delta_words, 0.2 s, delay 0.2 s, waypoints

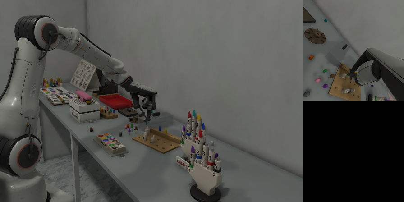R -16 407 1204, 21 96 -17, 81 -7 59, 0, tips 21 57 176, 23 77 178, 9 64 89, -15 60 80, -31 60 72. Base. Camera 508, 0 26 97, 100 -2 0

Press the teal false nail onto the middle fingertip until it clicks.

R down 3 tipaway 0 open 1t501507498i501493497m500500500r500500500l501500500 B500500500
